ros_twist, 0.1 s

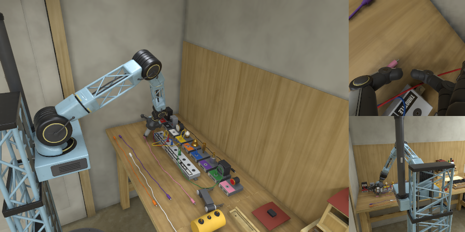R 646 395 31, -13 45 -88, 72 65 23, 16, tips 0 -21 158, 30 125 157, 0 18 160, -30 124 157. Base. Camera 112 -981 973, 42 77 -47, 89 -46 5

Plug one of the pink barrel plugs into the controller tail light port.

twist: {linear: {x: -0.007, y: 0.009, z: -0.049}, angular: {x: 0.00, y: 0.00, z: 0.00}}
gripper: {position: 0.016}
thumb: {thumb_x: 0.000, thumb_y: 0.000, thumb_z: 0.000}
index: {index_x: 0.000, index_y: 0.000, index_z: 0.000}
middle: {middle_x: 0.000, middle_y: 0.000, middle_z: 0.000}
ring: {ring_x: 0.000, ring_y: 0.000, ring_z: 0.000}
cmd_vel: {linear: {x: 0.000, y: 0.000}, angular: {z: 0.00}}
